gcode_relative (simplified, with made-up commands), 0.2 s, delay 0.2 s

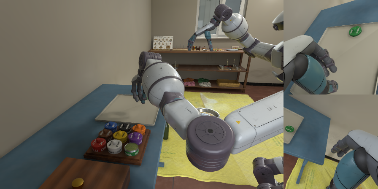R 591 -363 1117, 0 0 -100, 100 0 0, 119, tips 21 -14 152, 30 130 154, 6 130 155. L 818 133 898, -1 0 -100, -84 54 0, 19, tips 21 -38 154, 34 -77 155, 9 -78 154. Base. Camera 439 960 1265, 39 -85 -35, -91 -40 -2

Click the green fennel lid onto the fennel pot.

T2 G91 G1 X15.9 Y-45.5 Z-0.3 A0.0 B0.0 C0.0 S19.3
